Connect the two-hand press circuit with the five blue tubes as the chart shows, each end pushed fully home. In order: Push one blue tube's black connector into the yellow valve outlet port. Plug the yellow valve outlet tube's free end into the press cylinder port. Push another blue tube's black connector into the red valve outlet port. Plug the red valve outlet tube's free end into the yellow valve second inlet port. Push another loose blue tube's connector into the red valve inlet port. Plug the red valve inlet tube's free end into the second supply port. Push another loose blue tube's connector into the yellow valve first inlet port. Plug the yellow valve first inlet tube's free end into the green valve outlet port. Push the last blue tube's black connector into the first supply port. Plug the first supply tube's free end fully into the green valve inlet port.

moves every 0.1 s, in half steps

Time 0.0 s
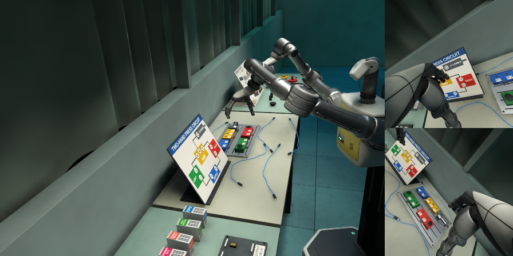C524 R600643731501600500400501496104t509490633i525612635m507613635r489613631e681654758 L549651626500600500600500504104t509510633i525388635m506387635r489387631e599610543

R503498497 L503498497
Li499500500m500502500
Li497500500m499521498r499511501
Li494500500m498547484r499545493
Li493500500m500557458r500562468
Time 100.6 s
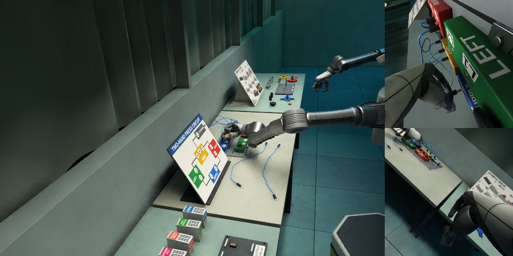C524 R710690801500600500401500515013t516530622i518571624m507547580r489544571e819624774 L527709689405531500501504400000t518460622i520440624m507451567r489453560e608652593

L503508499
L503508499
L502510501
L500510500t503487494i501511494r500500501
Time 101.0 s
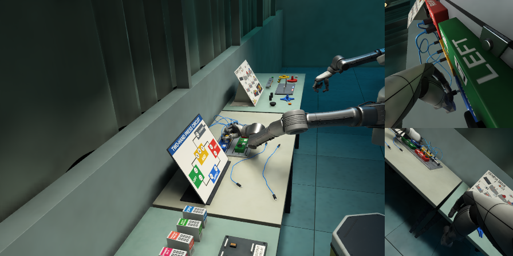C524 R710690801500600500401500515013t516530622i518571624m507547580r489544571e819624774 L528711689405531500501504400000t518460622i520440624m507451567r489453560e608654594

L501508498500502500500t503485493i501513493
Lt504483492i502515492
Lt504480491i503516491
Lt504478489i504518489
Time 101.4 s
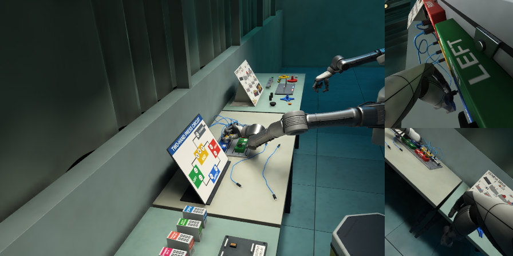C524 R710690801500600500401500515013t516530622i518571624m507547580r489544571e819624774 L527712689405531501500504400000t518460622i520440624m507451567r489453560e608655593

Lt504477489i503520488
L503504499i503520488
L503508499
L503514499
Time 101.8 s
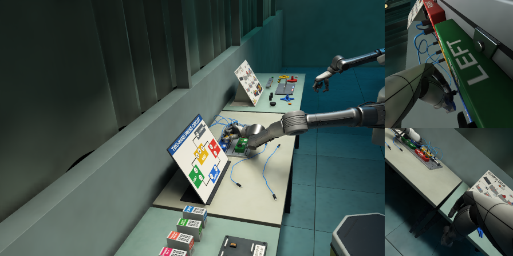C524 R710690801500600500401500515013t516530622i518571624m507547580r489544571e819624774 L528712689405531501500504400000t518460622i519440624m507451567r489453560e608655593

L501520498
L501524498e498508512
L501520498e499508510
L501520498
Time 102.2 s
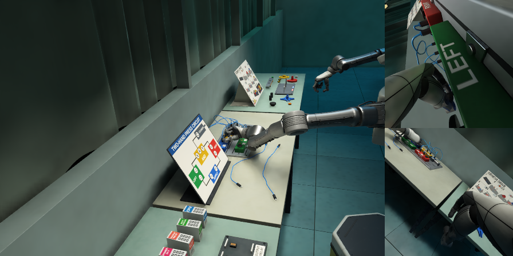C524 R711690801500600500401500515013t516530622i518571624m507547580r489544571e819624774 L528714688405530501501504400000t518460622i519440624m507451567r489453560e608656594

Lt502478490i504520487
Lt502478490
Lt502478490
Lt502483493i503516491
L501516498t501494498i501506497
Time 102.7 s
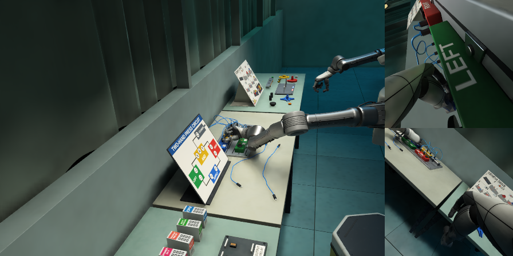C524 R711690801500600500401500515013t516530622i518571624m507547580r489544571e819624774 L528714688405530501501504400000t518460622i519441624m507451567r489453560e608656594

L501510498t500501500i501500500
L501500498i500499500
L501490498t500501500
L501486498i500498500
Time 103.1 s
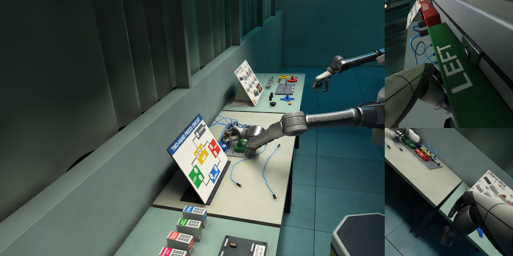C524 R710690801500600500401500515013t516530622i518571624m507547580r489544571e819624774 L528715689405531501500504400001t518462622i519439624m507451567r489453560e608656594

L503484499t500503500i500496500
L505488497t499506500i499492500m500501504r500501503
L509490499m500502507r500501506
L515488499t500502500i499497500m500502508r500501506
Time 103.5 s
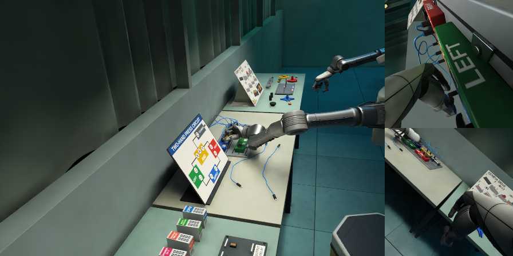C524 R710690801500600500401500515013t516530622i518571624m507547580r489544571e819624774 L529712689405531501500504400009t517467623i519432624m507452571r489454564e608654593

L524482498t500501500i499499500m500501507r500501506
L535474497t500502500i500498500m500500505r500502504
L545464498i500498500r500501503
L556452498499500496500m500499502r500501502
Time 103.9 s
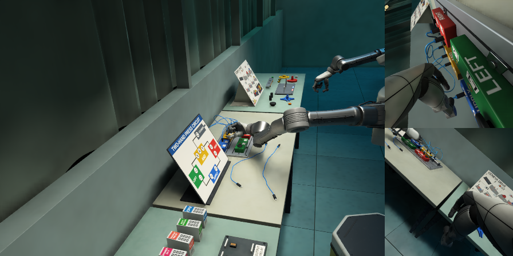C524 R710690801500600500401500515013t516530622i518571624m507547580r489544571e819624774 L536707688405531501500504400011t516469623i518430624m507453579r489456570e609649590

L566442493500500487500e511442479
L575434483500500475500e520426467
L582430475500500462500e528418455
L586428470501500454500e536416451
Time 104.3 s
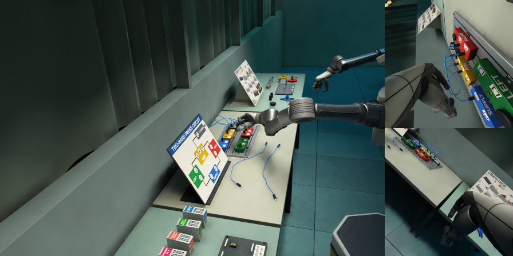C524 R710690801500600500401500515013t516530622i518571624m507547580r489544571e819624774 L549696686410544501500504400012t516469623i518429624m507453580r489457571e613634581

L582430469501500452500e541418455
L568444472499502460500e536440463
L549460481499502470500e523466474
L527478490500500481500e510486489
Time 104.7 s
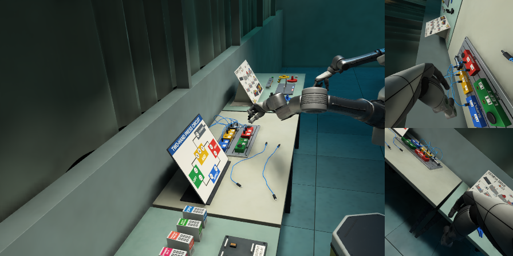C524 R710690801500600500401500515013t516530622i518571624m507547580r489544571e819624774 L568683680429571503500504400012t516469623i518429624m507453580r489457571e621621571

hold
hold
hold
hold
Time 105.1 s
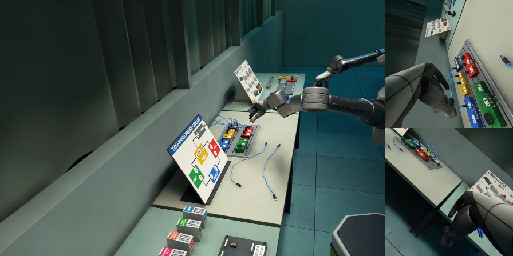C524 R710690801500600500401500515013t516530622i518571624m507547580r489544571e819624774 L568683680432573502501504400012t516469623i518429624m507453580r489457571e621621571

hold
hold
L499500496
hold
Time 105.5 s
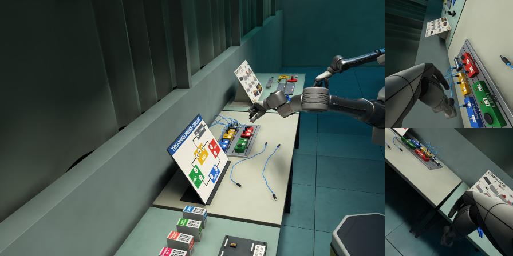C524 R710690801500600500401500515013t516530622i518571624m507547580r489544571e819624774 L568683679432573502501504400012t516469623i518429624m507453580r489457571e621621571

hold
hold
B501502503
B503509512
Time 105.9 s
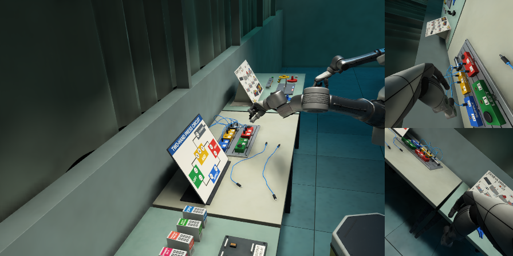C524 R709690800500600500401500514013t516530622i518571624m507547580r489544571e818624774 L568682678432573502501504400012t516469623i518429624m507453580r489457571e621621570

B507518525
B510527538
B512536549
B514543559
